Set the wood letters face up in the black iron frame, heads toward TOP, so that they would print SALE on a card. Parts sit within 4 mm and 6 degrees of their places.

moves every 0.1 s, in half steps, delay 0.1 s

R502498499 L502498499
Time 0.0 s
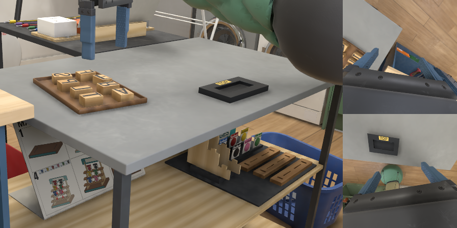C521 R580527591500600500536500593110e695491642 L478551450500600500464500407110e542512341

B502498500
B507494500
B513488500
R499500503 B519482500
B524477501
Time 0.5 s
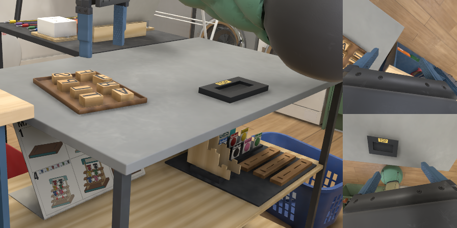C521 R578527595500600500536500593110e693491645 L476551454500600500464500407110e540512345

L502496504 B527474501
B530472500
B531471500
B531471500
B528474500
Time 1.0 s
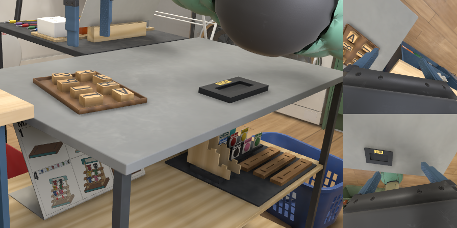C521 R569527615500600500536500593110e684491664 L467551473500600500464500407110e532512363

B525477500
B519482500
B513487500
B507494500
hold
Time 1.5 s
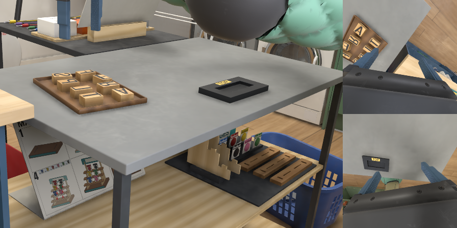C521 R563528628500600500536500593110e678491678 L461551486500600500464500407110e525512376

hold
hold
hold
hold
hold
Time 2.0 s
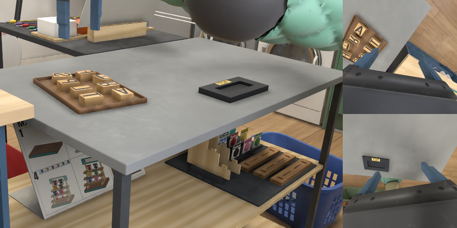C521 R562527628500600500536500593110e677491679 L461551486500600500464500407110e525512377

hold
L500500504500494500460
L496504514500486500460
L488516538500466500460
L480528560500444500476
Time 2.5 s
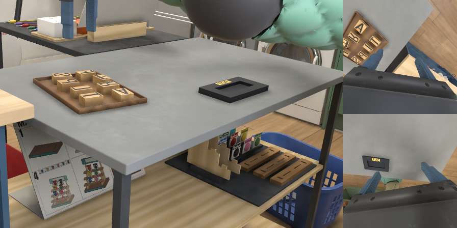C521 R563527628500600500536500593110e677491679 L460552488500600500471500404077e524512379

L474540584500424500500
L469548596501414502500e464512598
L469552598501410502500
L469550598501408502500
R503496496 L469552598501408502500
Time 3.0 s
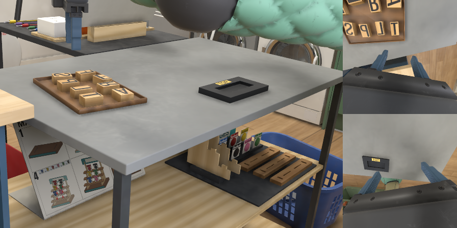C521 R562528628500600500536500593110e677491679 L452565512501600500543499410063e516514399

L469552598501408502500
L468552597501410502500
L467552599501408502500
L466550598501408502500e494528633
L467548599501408502500e501528638
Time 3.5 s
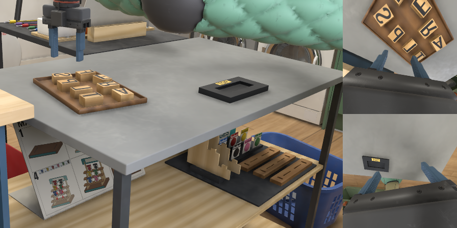C521 R562528628500600500536500593110e677491679 L443579539501600500596499472063e511520428

L468542594501412502500
L474536584501422502500
L480532560501442502500
L488526533499466503500
L495518512501484502500
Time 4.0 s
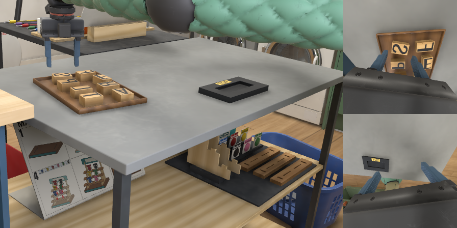C521 R562528628500600500536500593110e677491679 L435590560501600500592499538063e512526456

L500510500
L500504496501500502500
hold
hold
hold
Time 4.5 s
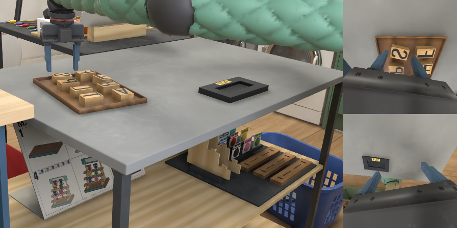C521 R563527628500600500536500593110e677491678 L435593561500600500591500542063e512528459

hold
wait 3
L503494496
hold
L502494495
hold
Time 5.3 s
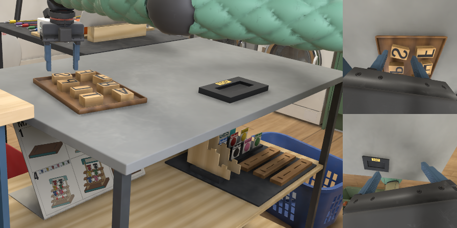C521 R562527628500600500536500593110e677491679 L435593561500600500591500542063e512527459

L503496496
L504498498
L501510497
L501526497500498500500
L501528497
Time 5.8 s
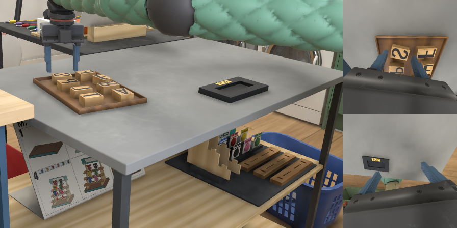C521 R562527628500600500536500593110e677491679 L435594561500600500591500542063e512528459

L501518497
L503506496
hold
hold
L501498497500500500482
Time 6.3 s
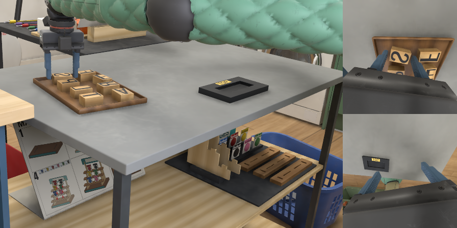C521 R562527628500600500536500593110e677491679 L435598561500600500591500542063e512530459

L501498497
hold
hold
hold
hold
L503488496500500500490
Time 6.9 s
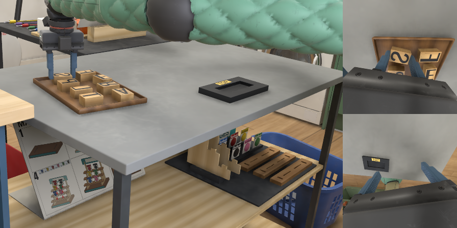C521 R562528628500600500536500593110e677491679 L435598561500600500591500542050e512530459

L504476498500500500490
L506454499500502500490
L513440500
L538434503501510502500
L566444505500518500500
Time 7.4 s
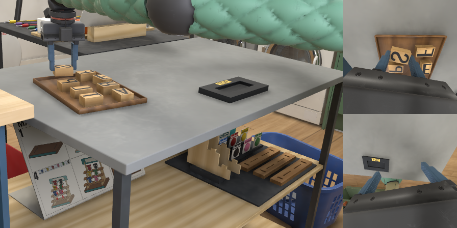C521 R562528628500600500536500593110e677491679 L436591561500600500591500542050e512526458

L598466509502526499500
L618484514501530497500
L633496515499534498500
L632498518499534498500
L636500516501534497500e499498494
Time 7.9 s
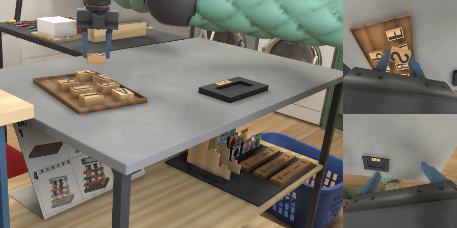C521 R563527628500600500536500593110e677491679 L461583564499600500598501519050e511521447

L636500516501536497500
L636498516499536498500
L638498517499536498500
L636498518499534498500
L636498516501534497500
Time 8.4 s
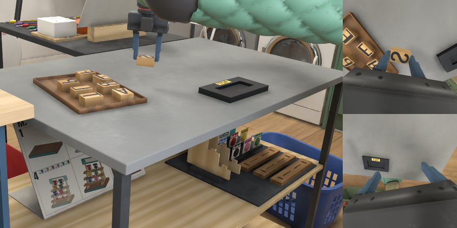C521 R562527628500600500536500593110e677491679 L496583569500600500599500488050e511519443

L633498515502534499500
L636498516500536500500
L634496517499536498500
L634496517499534498500e506502554
L636500516500534500500e507500555
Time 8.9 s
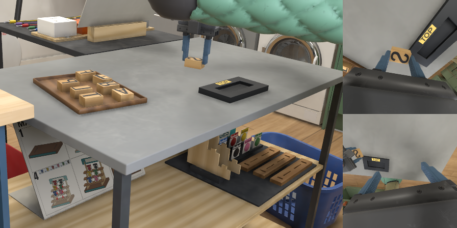C521 R562527628500600500536500593110e677491679 L531583574500600500590500457050e511519449

L627502514500532500500
L609506512501528497500
L583512510501522497500
L552520504500514500500
L522522499500506500500
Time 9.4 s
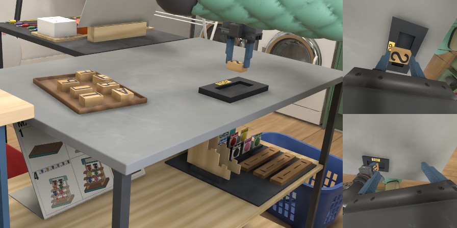C521 R562527628500600500536500593110e676491678 L562585578500600500576500434050e513519462

L506518499
L502512499
L501504497
hold
hold
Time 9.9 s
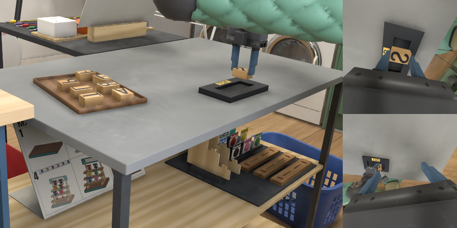C521 R562528628500600500536500593110e676491678 L564590579500600500574500432050e513522464

hold
L506500503
L512502510
L516506512
L513510511
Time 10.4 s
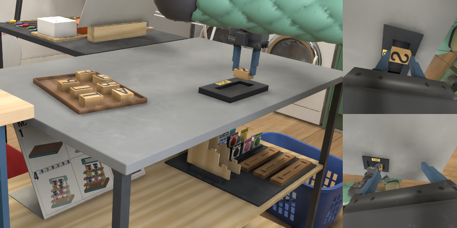C521 R562527628500600500536500593110e677491678 L566590580500600500574500433050e513522466

L507516505
L503518501
L501518497
L504518498
L504516500
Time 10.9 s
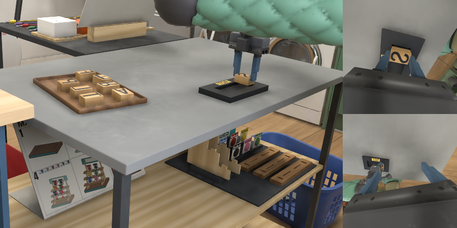C521 R562527628500600500536500593110e676490678 L567595581500600500574500433050e514525468

L505512502
L504506500
L502502499500500500514
hold
hold
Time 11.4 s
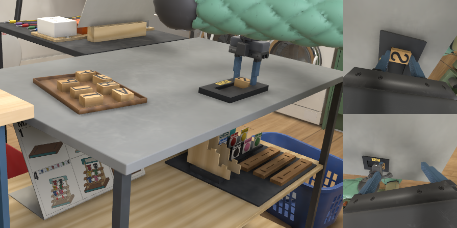C521 R562527628500600500536500593110e676491678 L567598582500600500574500433050e514527469

hold
hold
hold
L503490496
L500480496500498500500
L489466492500490500500
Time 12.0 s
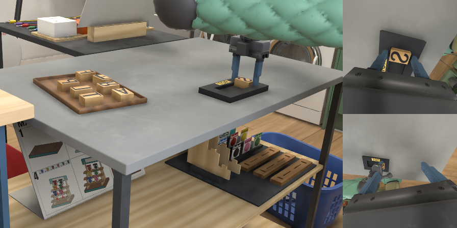C521 R562528628500600500536500593110e676491678 L568597582500600500574500433064e514527469

L475456484500476500500
L450454470500452500500e492478459
L426460455500430500500e488476434
L408474447501414502500
L405490444500408500500
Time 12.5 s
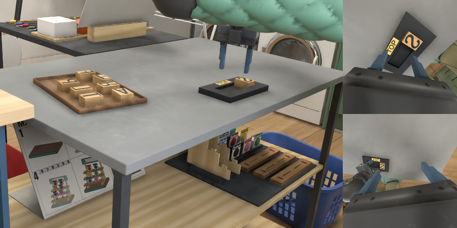C521 R562528628500600500536500593110e676490678 L555588575500600500595500467064e512520459

L399494443500404500500
L402496443500404500500
L405498444500406500500
L404498443500406500500e499500439
L402498443498406501500
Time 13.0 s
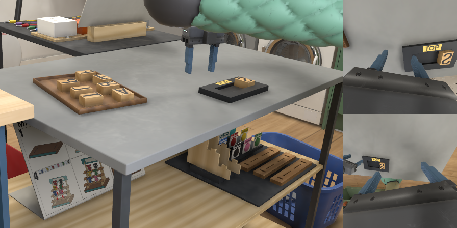C521 R562528628500600500536500593110e677491679 L529587561501600500585499552064e510520437

L399496443499404503500
L405496444501408502500
L398496441500404500500
L402498443500406500500e504504464
L402502443498406501500e504504469
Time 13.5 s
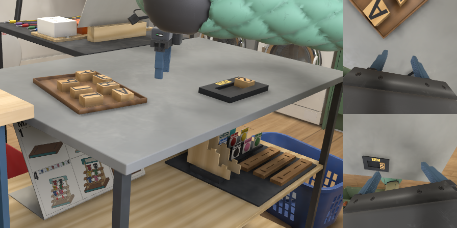C521 R562527628500600500536500593110e677491679 L502587546501600500514500599064e511520421

L408506447499410503500e503506476
L417514451501418502500e502510483
L439518462500440500500e500518491
L464520476500464500500e498520501
L485518490501484502500
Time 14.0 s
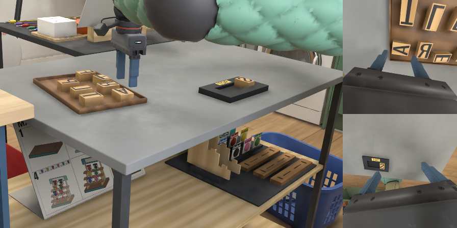C521 R562527628500600500536500593110e677491679 L481591534501600500448501585064e512520412

L495514496
L501504497
hold
hold
hold
hold
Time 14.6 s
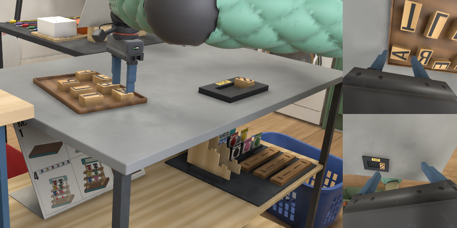C521 R562527628500600500536500593110e677491679 L480594533500600500444500583064e513522411

L502498499
L500498500
L500498500
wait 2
L501510497
L501520497
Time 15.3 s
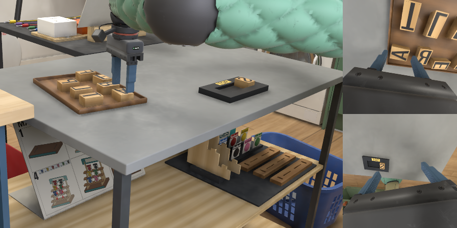C521 R562528628500600500536500593110e677491679 L480594534500600500444500583064e512522412

L502522499
L502512499500500500500
L501504497
L501498497
L501496497500500500482
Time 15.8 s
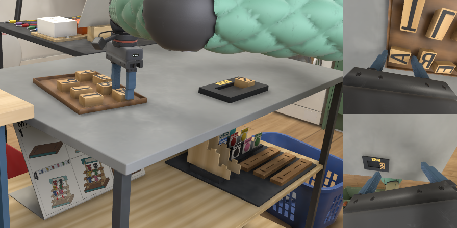C521 R562528628500600500536500593110e677491679 L480599534500600500444500583064e512524412

hold
hold
hold
L502498499
hold
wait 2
